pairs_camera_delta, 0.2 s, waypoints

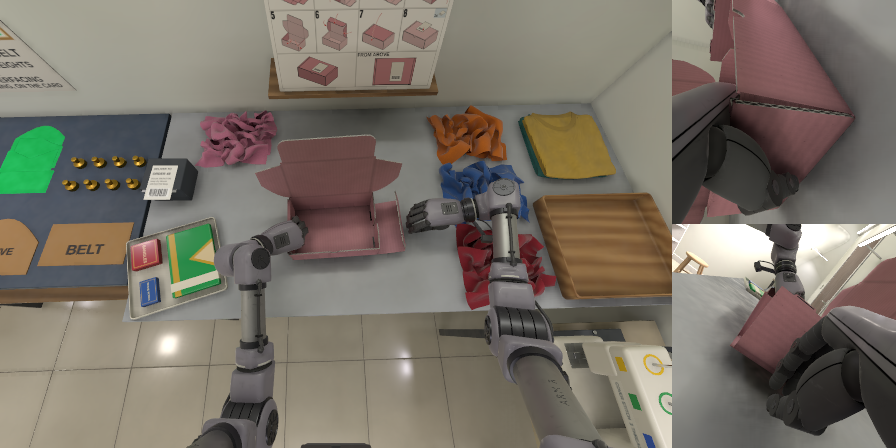R 229 16 785, -49 34 80, -87 -14 -48, 4, tips 16 38 124, 21 57 125, 5 58 125, -12 58 121, -31 60 109. L -126 27 793, -3 -25 97, -98 17 1, 4, tips 12 -36 123, 21 -54 124, 5 -57 123, -12 -58 121, -31 -59 110. Base. Head 0 69. Camera 1570, 0 -36 -93

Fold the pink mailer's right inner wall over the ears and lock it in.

R: position x=-11 y=+5 z=+14 rotation rx=+0.5 ry=-0.5 rz=+0.2 grip=+4 thumb thumb_x=+0 thumb_y=-3 thumb_z=+1 index index_x=+0 index_y=+1 index_z=+0 middle middle_x=+0 middle_y=+0 middle_z=+0 ring ring_x=+0 ring_y=+1 ring_z=+0 little little_x=+0 little_y=+0 little_z=+0 | L: position x=+0 y=+0 z=+1 rotation rx=+0.3 ry=+0.3 rz=-0.2 grip=-4 thumb thumb_x=+6 thumb_y=-27 thumb_z=-12 index index_x=-1 index_y=+11 index_z=-5 middle middle_x=+0 middle_y=+4 middle_z=-2 ring ring_x=+0 ring_y=+3 ring_z=-1 little little_x=+1 little_y=+3 little_z=+0 | head pan=-0.1 tilt=+0.0
